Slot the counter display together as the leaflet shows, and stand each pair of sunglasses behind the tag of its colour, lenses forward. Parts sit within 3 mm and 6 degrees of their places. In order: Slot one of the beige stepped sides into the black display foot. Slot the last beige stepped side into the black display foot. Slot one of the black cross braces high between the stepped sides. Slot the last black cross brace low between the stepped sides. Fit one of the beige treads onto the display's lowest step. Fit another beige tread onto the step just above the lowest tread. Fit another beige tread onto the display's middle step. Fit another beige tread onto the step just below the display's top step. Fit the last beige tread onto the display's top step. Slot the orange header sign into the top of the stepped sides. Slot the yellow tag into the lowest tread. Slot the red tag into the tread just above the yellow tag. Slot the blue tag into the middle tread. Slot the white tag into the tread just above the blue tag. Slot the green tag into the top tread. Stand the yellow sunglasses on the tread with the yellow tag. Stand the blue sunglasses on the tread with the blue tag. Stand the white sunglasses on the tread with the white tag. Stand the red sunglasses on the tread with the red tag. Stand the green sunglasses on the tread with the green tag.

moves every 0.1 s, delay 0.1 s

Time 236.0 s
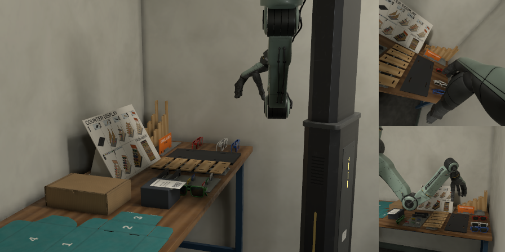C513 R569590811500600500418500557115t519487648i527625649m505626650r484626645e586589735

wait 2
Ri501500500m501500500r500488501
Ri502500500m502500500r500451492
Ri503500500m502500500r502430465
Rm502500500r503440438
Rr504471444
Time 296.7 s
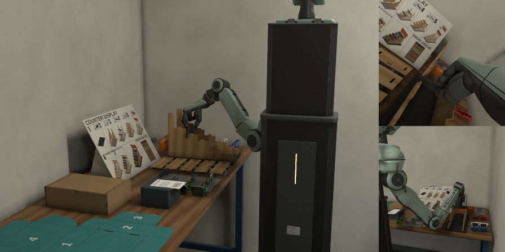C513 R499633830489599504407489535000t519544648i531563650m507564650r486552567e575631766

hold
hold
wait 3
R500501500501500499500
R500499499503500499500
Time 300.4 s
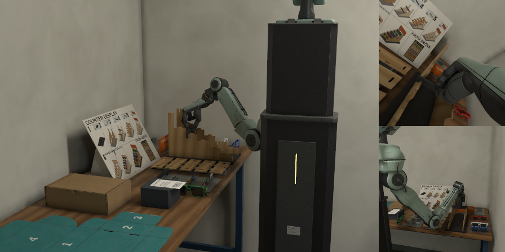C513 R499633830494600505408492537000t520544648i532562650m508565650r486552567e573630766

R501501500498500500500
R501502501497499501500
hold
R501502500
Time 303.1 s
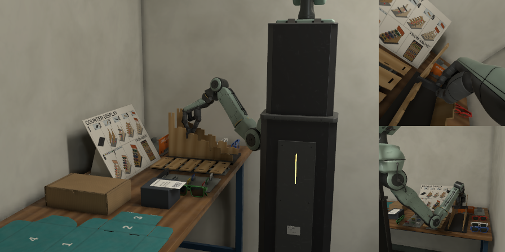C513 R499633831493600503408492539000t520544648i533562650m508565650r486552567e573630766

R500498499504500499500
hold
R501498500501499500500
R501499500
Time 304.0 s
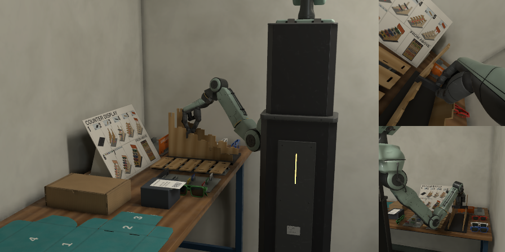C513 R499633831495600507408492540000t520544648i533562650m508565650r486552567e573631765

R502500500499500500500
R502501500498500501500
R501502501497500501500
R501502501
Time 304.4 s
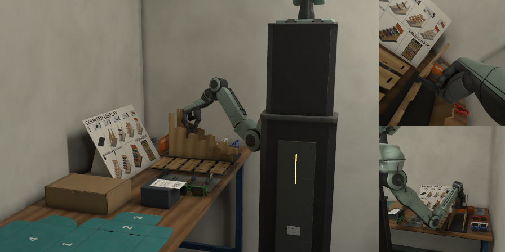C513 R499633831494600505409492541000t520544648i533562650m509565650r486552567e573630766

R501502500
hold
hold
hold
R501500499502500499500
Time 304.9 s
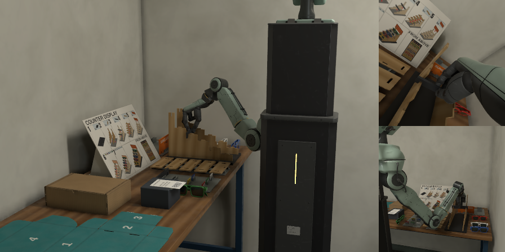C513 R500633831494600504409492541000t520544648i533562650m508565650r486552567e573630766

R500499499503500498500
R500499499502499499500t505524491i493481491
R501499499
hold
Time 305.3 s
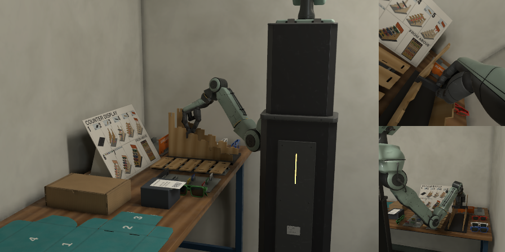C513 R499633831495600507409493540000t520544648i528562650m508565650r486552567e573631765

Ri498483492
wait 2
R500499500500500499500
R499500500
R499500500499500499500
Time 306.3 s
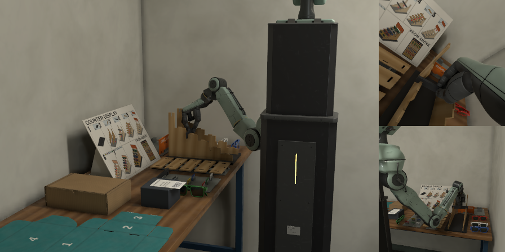C513 R499633831496600505409494540000t520544648i528562650m508565650r486552567e572630766

hold
Rt504523491i499484493
hold
hold
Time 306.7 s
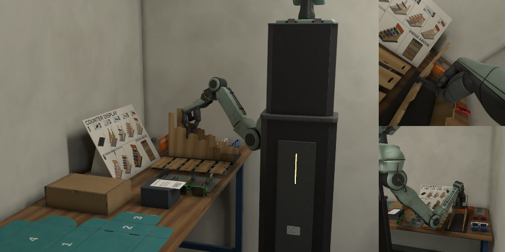C513 R499633831496600504409494540000t520544648i529562650m508565650r486552567e572630766

R500500499503501499500
R499499498506501498500
R499499499504500499500
hold
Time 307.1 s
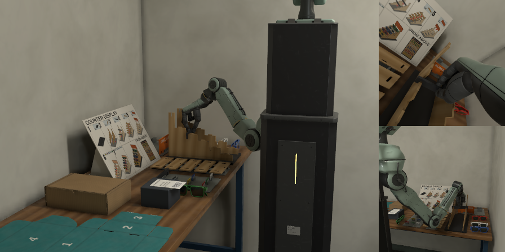C513 R499633831497600509409494541000t520544648i531562650m509565650r486552567e572630764

hold
hold
hold
R501500499500501501500
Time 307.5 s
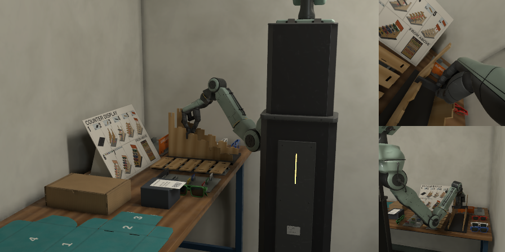C513 R499633831497600509409494541000t520544648i531562650m509565650r486552567e572630764

R502500499500501502500
R502501500
R502501501498500501500
R502501501496500501500
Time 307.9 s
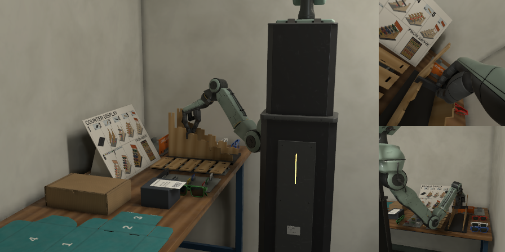C513 R499633831495600508409492542000t520544648i531562650m509565650r486552567e573631764

R501502501495500501500
hold
R501501500
R501501500
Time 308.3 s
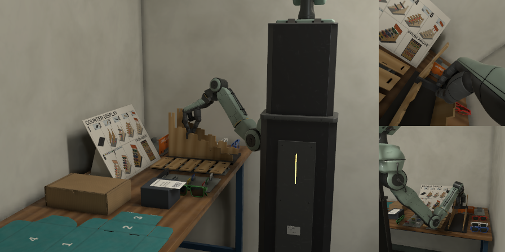C513 R500633831494600504410493542000t520544648i531562650m509565650r486552567e573630766

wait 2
R501500499503500499500
R500500498505500498500
R500500499504500499500t502523491m499491496
hold
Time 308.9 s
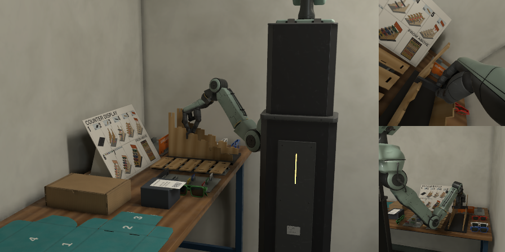C513 R499633831496600509409492542000t520544648i531562650m509565650r486552567e573631764

hold
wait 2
R500499500
R499499500501501500500
R499500500
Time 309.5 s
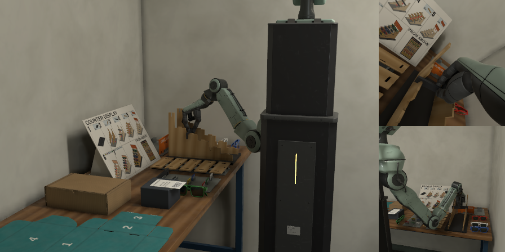C513 R500633831495599509409492542000t520544648i531562650m509565651r486552567e573631764

R500500500499500501500
R500501501496500502500
R500501502495500502500
hold
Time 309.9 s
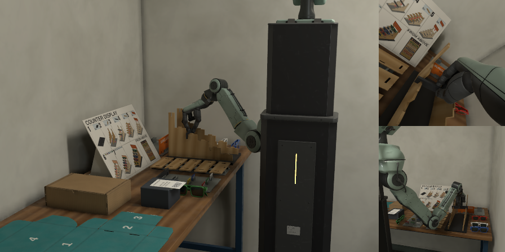C513 R499633831494600507410491543000t520544648i531562650m509565651r486552567e573631764

hold
hold
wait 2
R501499500
R502497499500501501500
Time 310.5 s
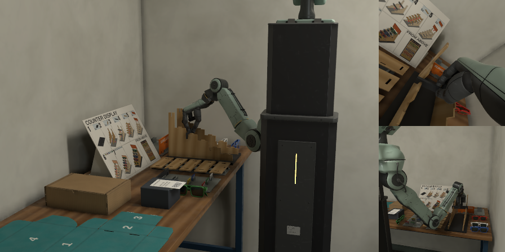C513 R499633831493600505410492543000t520544648i531562650m509565650r486552567e573631765

hold
hold
hold
hold
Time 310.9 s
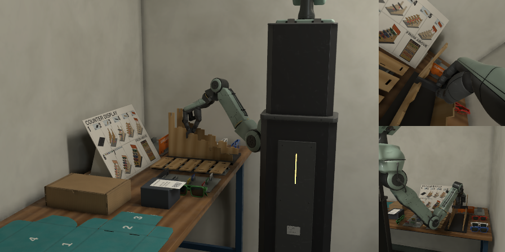C513 R500633831492600505410491544000t520544648i531562650m509565650r486552567e574631765

hold
R499499499500500499500
R499499497499501498500
R499500497499501498500
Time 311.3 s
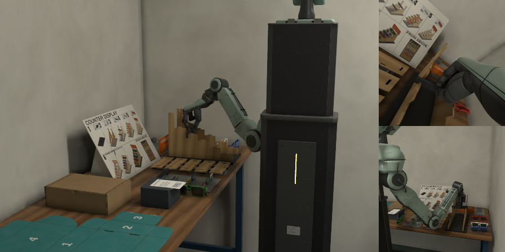C513 R500633831493600505411492544000t520544648i531562650m509565650r486552567e574631765

hold
hold
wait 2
R500500501499500500500
R500502501497500500500
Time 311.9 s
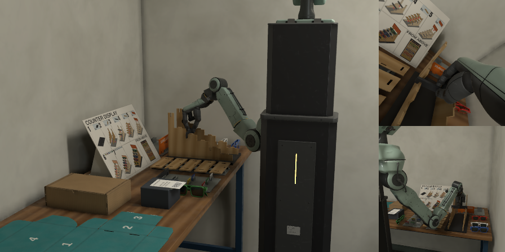C513 R499633830495600504411493545000t520544648i531562650m509565651r486552567e573630765

R500503501497500501500
R501504501497500501500
hold
hold
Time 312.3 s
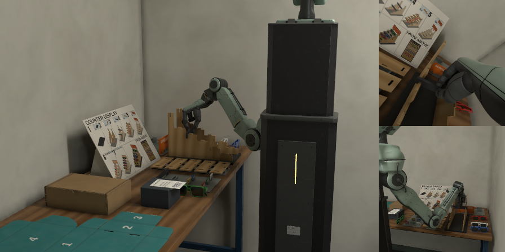C513 R499634831494600500411494545000t520544648i531562650m509565650r486552567e573630766

hold
Ri496486494m499491495
R500501500
hold
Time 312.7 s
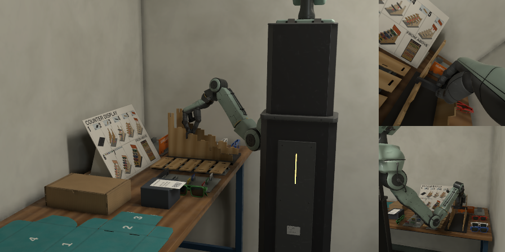C513 R499634830494600500411494545000t520544648i530562650m509565650r486552567e573630766

hold
hold
R502495499
R503490499
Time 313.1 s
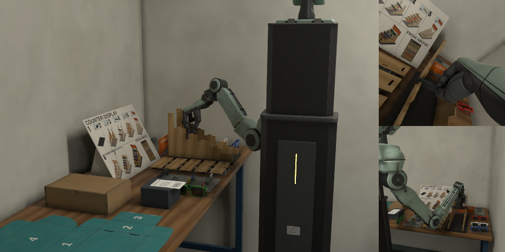C513 R499634830494600500411495545000t520544648i530562650m509565650r486552567e573630766

R504487499
R504486498501500501500
R504487498
R503488499501500500500
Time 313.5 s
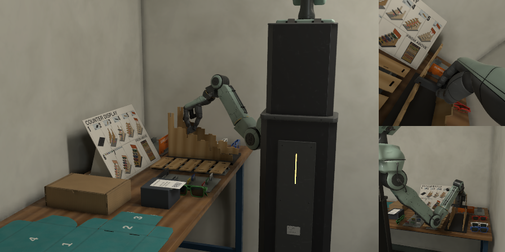C513 R501629830493600501411494545000t519544648i530562650m509566650r486552567e573629767

R502492499
R501496499
hold
hold
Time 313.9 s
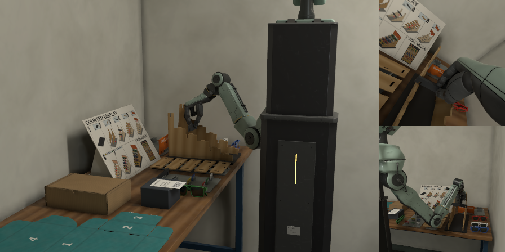C513 R502626830493600501411493545000t519544648i530562650m509565650r486552567e573629768

hold
R500499500503500499500
R499499500505500498500
R499499499506500498500
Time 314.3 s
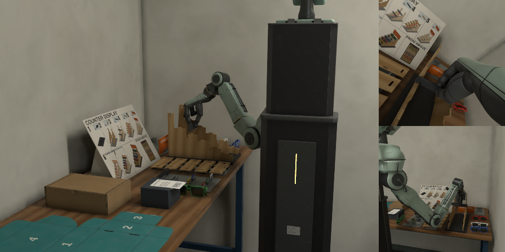C513 R501626830494600505411493544000t519544648i530562650m509565650r486552567e572629767

R500498499506500498500
R500498499504500499500
hold
hold
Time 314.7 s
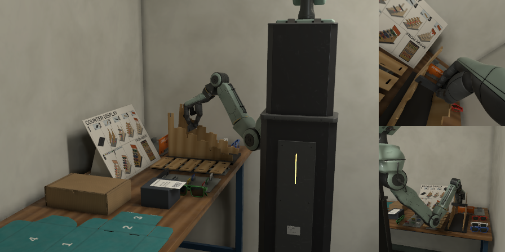C513 R501626830496599510411492544000t519544648i530562650m509565650r486552567e572630765

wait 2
R498501500502500500500
R496503500503500501500
R495504499503500501500
R496504499503499501500
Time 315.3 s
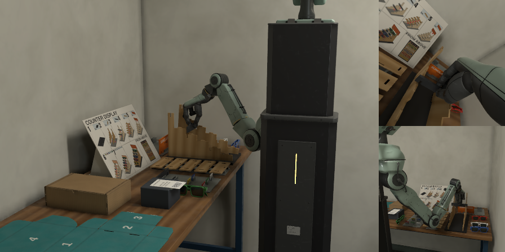C513 R500627830495599513411490544000t519544648i530562650m509565650r486552567e572631764

R498504500
R499503500502500500500
R500502499503500499500
R500501498504500499500
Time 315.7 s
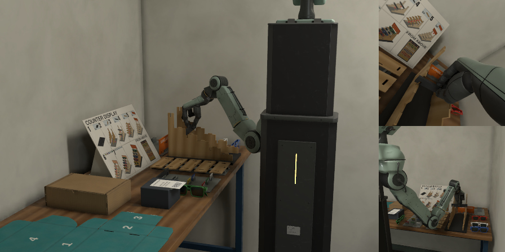C513 R499628830495599515411488543000t519544648i530562650m509565650r486552567e572632762

hold
R500501499
hold
hold
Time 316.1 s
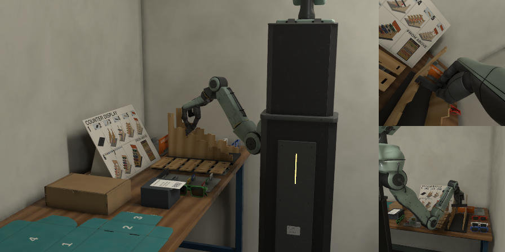C513 R499629830495598519410487543000t519544648i530562650m509565650r486552567e572633761

Ri498487494m498490495
hold
hold
R501500503
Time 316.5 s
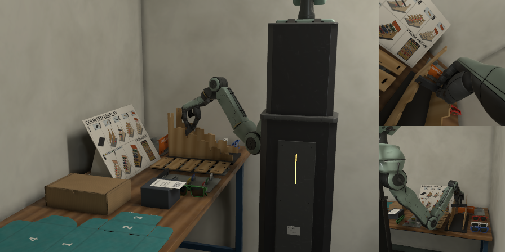C513 R499629830495598519410488543000t519544648i532562650m507565650r486552567e572633761

R502500506
R503500507
R503500506
R502499504
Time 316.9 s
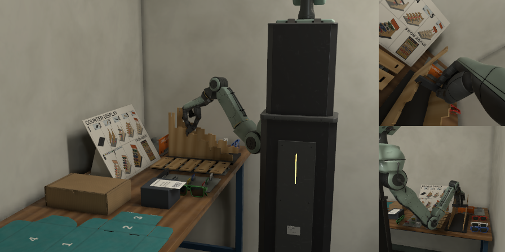C513 R500629832495598518410488543000t520544648i532562650m507565650r486552567e573632762

R501500502499500500500
R501501501498500501500
R501502502497500501500
hold
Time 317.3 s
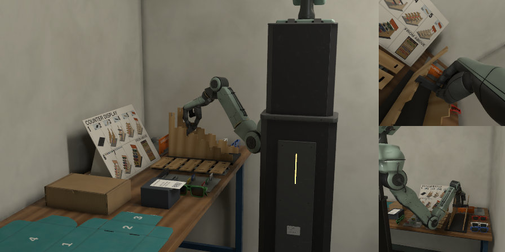C513 R500630833494599516411488543000t520544648i532562650m507565650r486552567e573632763

hold
hold
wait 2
R500499503504500499500
R499499505507500498500
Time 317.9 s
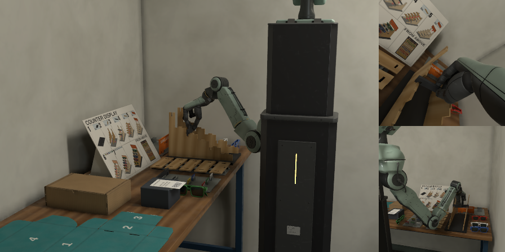C513 R500630833495599516411488543000t520544648i532562650m507565650r486552567e573632763

R500499504505500498500
hold
hold
hold
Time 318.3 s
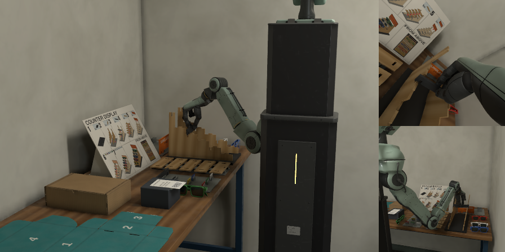C513 R500630834497598521410488542000t520544648i532561650m507565650r486552567e573632762

hold
R500499499502500502500
R500499495504499503500
R500499495502499503500
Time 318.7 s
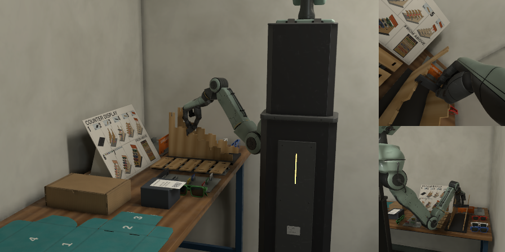C513 R500629833495597523410486542000t520544648i532562650m507565650r486552567e573632762

R500500498
R500501501497500501500
R501501502495500502500
R501501502496500501500
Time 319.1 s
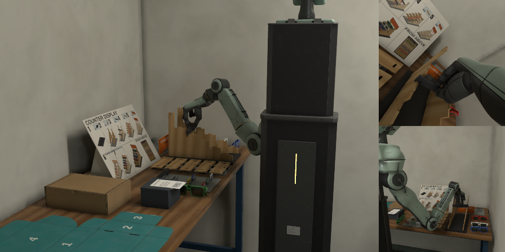C513 R500629833492598520411484542000t520544648i532562650m507565650r486552567e575633761

hold
hold
hold
hold
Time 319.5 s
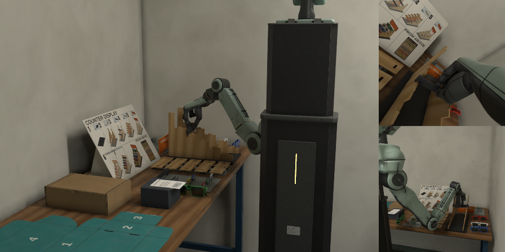C513 R500630833492598519411485542000t520544648i532562650m507565650r486552567e574633762

R499499495504500499500
R499498492507500498500
R499498493t501524491i495486494m500490495
hold
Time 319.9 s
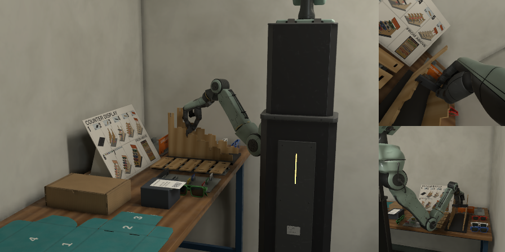C513 R500629831493597525410483541000t520544648i532562650m507565650r486552567e574634759

hold
hold
hold
R500500500501500500500
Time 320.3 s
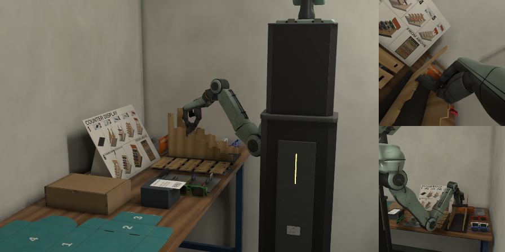C513 R500629831493597525410484541000t519544648i531562650m508565650r486552567e574634759

hold
hold
R500501501498500499500
R499501501496499498500
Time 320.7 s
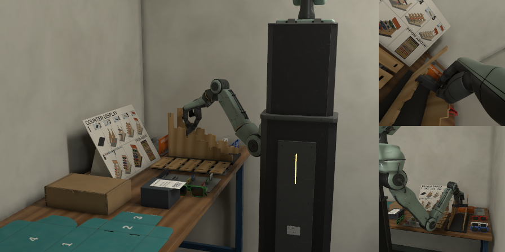C513 R500629831494597524410484541000t519544648i531562650m508565650r486552567e574634759

R499501501497499499500
R499500501498500500500
R501501501496500501500
R501500501495500502500
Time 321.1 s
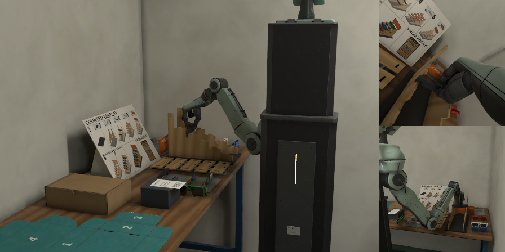C513 R499630831495598520410487541000t519544648i531562650m508565650r486552567e573633761

R501500501
R501500501499500501500
hold
R500500499
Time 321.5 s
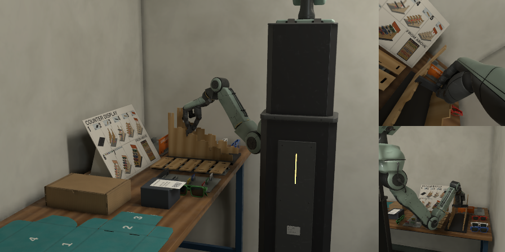C513 R500630831493598516410487542000t519544648i531562650m508565650r486552567e574632762

hold
hold
hold
R500500499504500498500
R500499498507500497500
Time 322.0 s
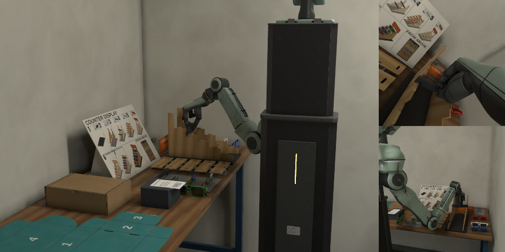C513 R500630831493598517410486542000t519544648i531562650m508565650r486552567e574633761

R500499498505500498500
R500499500
hold
hold
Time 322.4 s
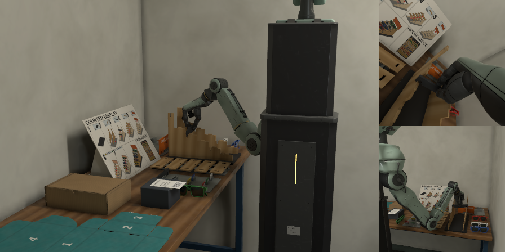C513 R500629831495597523410486541000t519544648i531562650m508565650r486552567e573633760

hold
hold
R500500499
R499500499499500499500
R499501499498500499500
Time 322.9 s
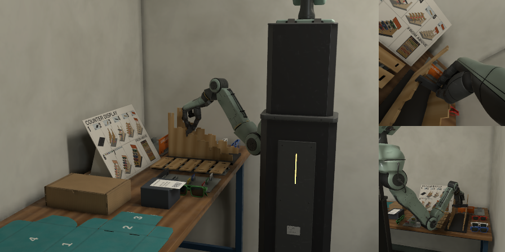C513 R500630831495597522410487541000t519544648i531562650m508565650r486552567e573633760

R500501500498500500500
R501501502495500502500
R501500503493500503500
hold
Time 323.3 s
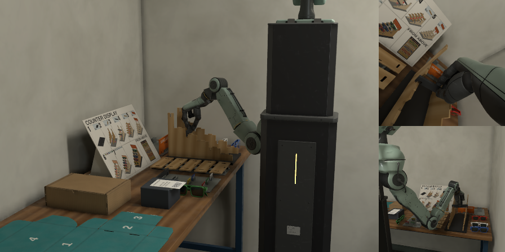C513 R499630831494599516410488542000t519544648i531562650m508565650r486552567e573632763

R501500501498500500500
R500499499t503524491m500491496
hold
hold
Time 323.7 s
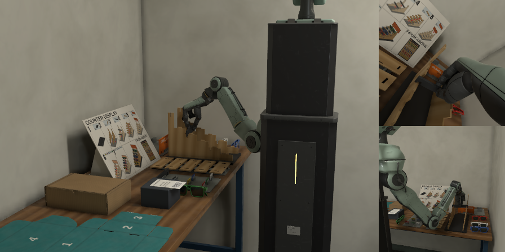C513 R500630831494599513410489542000t519544648i531562650m508565650r486552567e573631763

hold
R500499499503500500500
R500499498505500499500
R500499498505500498500
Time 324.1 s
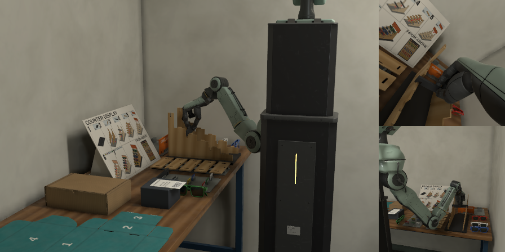C513 R499630831494599515410488542000t519544648i531562650m509565650r486552567e573632763

R499499499505500498500
hold
R500501499
hold
